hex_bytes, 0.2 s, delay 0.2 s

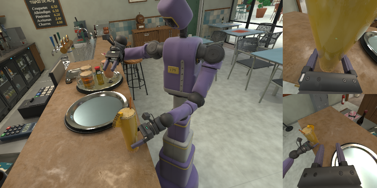R -171 249 640, -29 46 -84, -95 -4 31, 31. L -87 502 435, -90 21 -38, -39 0 92, 59. Camera 567, -5 53 85, 100 9 0

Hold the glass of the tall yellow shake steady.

8436EE9577956928A88B47E489A7A580080080042B
